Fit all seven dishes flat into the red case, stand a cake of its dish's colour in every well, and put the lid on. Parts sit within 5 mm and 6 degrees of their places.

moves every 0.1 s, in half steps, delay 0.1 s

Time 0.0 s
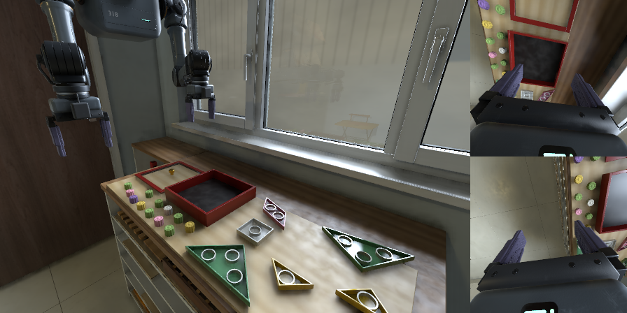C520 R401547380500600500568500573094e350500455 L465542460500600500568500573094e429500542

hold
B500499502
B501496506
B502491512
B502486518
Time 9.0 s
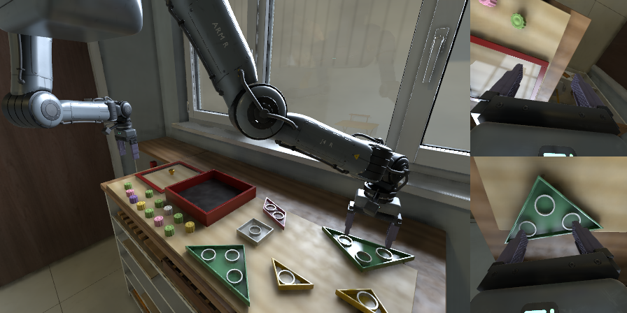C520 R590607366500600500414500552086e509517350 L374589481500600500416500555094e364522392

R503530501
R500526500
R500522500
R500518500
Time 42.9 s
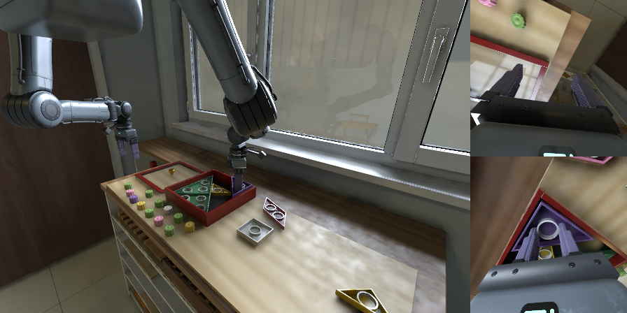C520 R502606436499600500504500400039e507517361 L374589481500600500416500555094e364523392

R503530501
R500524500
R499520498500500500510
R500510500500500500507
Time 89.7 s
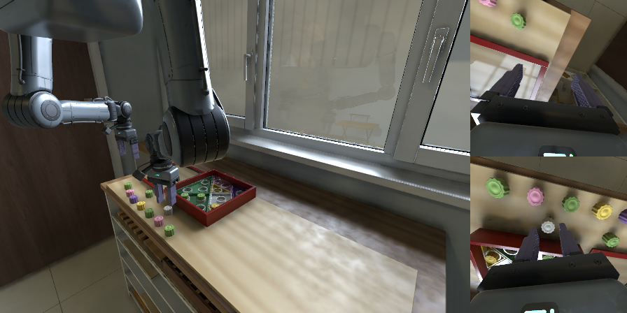C520 R439605408500600500406500535040e483524334 L374589481500600500416500555094e364523392

R500502500
R501512502500498500500
R503524501
R503526501
R503522501499500498497
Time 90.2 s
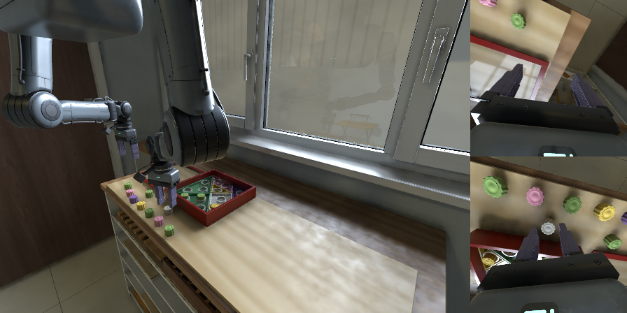C520 R439608409500600500406500535040e483524335 L374589481500600500416500555094e364523392

R500518500
R500516500
hold
R502502499500500500497
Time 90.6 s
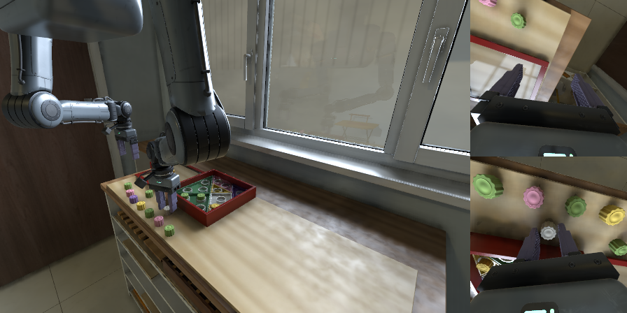C520 R439612409501600500406501534037e483525337 L374589481500600500416500555094e364523392

R500500500
R500500500500500500497
R500500500
R500500500500500500497
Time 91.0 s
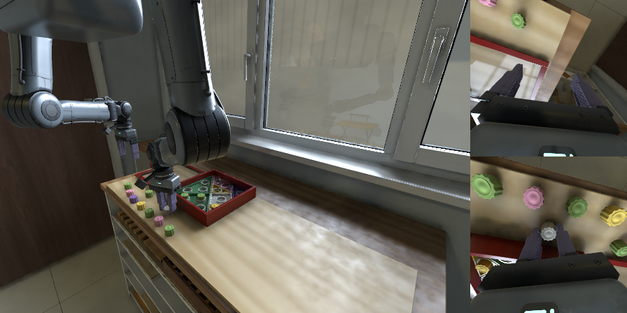C520 R439613409501600500406501534031e483525337 L374589481500600500416500555094e364523392

hold
R500500500500500500497
hold
R500498500
R500484500500500500497
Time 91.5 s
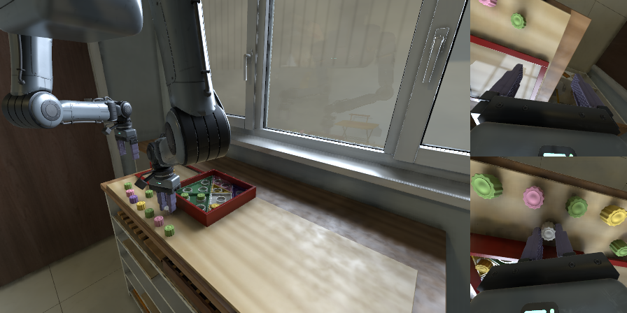C520 R439613409501600500406501534027e483525337 L374589481500600500416500555094e364523392

R502464499
R506440500
R516426505500500500497
R546442519500504500500
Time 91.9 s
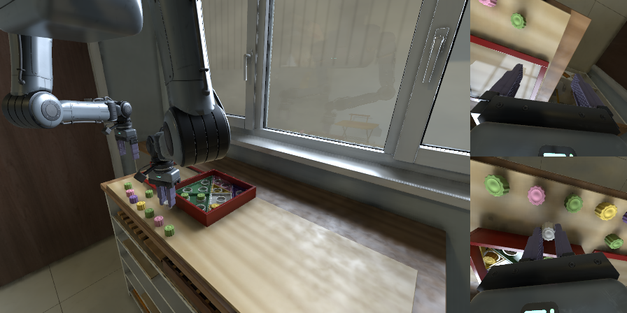C520 R440605409500600500406500534025e483524334 L374589481500600500416500555094e364523392

R576464528498508501500
R595482532500510500500
R597496531500510500500
R599500533499510498500
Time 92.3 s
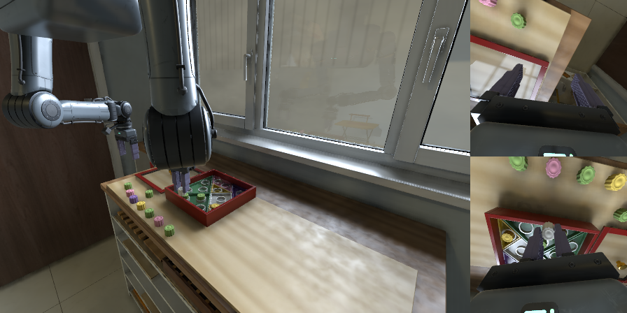C520 R454596414500600500408500539024e476524329 L374589481500600500416500555094e364523392

R595502532499510498500
R592502531500508500500
R583506528500508500500
R559514521501506497500
